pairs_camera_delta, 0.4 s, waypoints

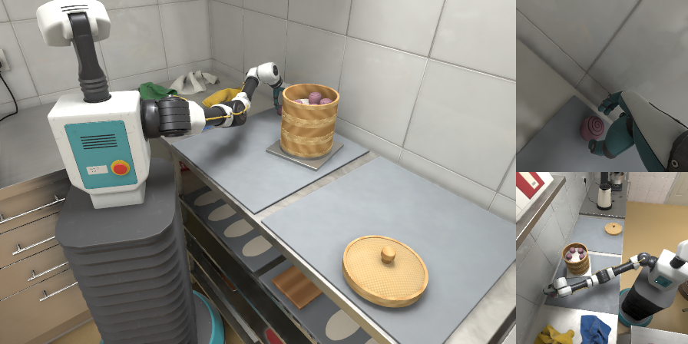R 116 -326 1660, 5 78 62, 70 -48 53, 57, tips 15 11 124, 24 83 125, 7 83 125, -10 40 66, -21 39 59. Base. Camera 759, 1 -82 -58

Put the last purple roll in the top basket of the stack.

position x=+0 y=+23 z=+16 rotation rx=+0.1 ry=+0.0 rz=+0.0 grip=+2 thumb thumb_x=+0 thumb_y=-1 thumb_z=+0 index index_x=+0 index_y=+1 index_z=+0 middle middle_x=+0 middle_y=+1 middle_z=+0 ring ring_x=+0 ring_y=+0 ring_z=+0 little little_x=-1 little_y=+1 little_z=-1 | base forward=+0 left=+0 turn_left=+0.0
